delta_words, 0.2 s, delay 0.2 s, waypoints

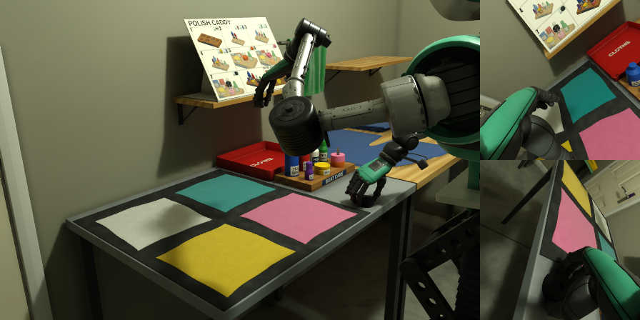R 378 549 1268, -13 96 23, -89 -1 -45, 46, tips 15 15 124, 21 77 125, 4 76 125, -13 70 122, -28 91 109. L 107 229 1216, 0 100 0, 74 0 -67, 96, tips 15 12 123, 21 -106 124, 4 -106 125, -13 -107 122, -28 -104 102. Base. Camera 1365, -1 30 95, 100 3 0

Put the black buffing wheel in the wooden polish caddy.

R right 1 up 4 away 1 ccw 1 tipright 1 close 15t501511499i500492499m500495499r500499500l500500500 L right 1 up 1 tipaway 0 B500500500
